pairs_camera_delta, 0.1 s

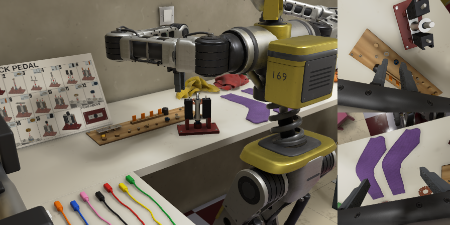R 391 -225 1389, 3 93 36, -82 22 -52, 110. L 43 -94 1316, 4 94 35, -46 33 -83, 27. Base. Camera 1347, -3 -93 -36

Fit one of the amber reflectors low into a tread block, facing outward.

R: position x=+0 y=+0 z=+0 | L: position x=-39 y=+13 z=+39 rotation rx=+0.6 ry=+12.7 rz=+5.3
